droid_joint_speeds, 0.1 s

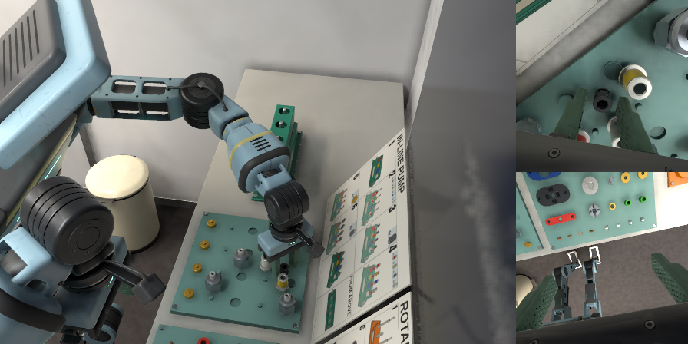R joints 151 52 -87 103 -61 114 -123, 423 -280 378, 0 0 -100, 0 -100 0, 110. L joints 115 16 -104 66 94 -75 0, 610 106 25, 1 0 -100, -76 -65 0, 35. Torso joints 403. Base. Camera 675 -589 982, -13 71 -69, 99 17 -1

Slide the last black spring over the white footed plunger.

[0.00, 0.00, 0.00, 0.00, 0.00, 0.00, 0.00, 0.00, 0.00, -0.01, 0.01, -0.02, 0.00, -0.01, -0.10, 1.00, 0.000, 0.000, 0.000, 0.00]
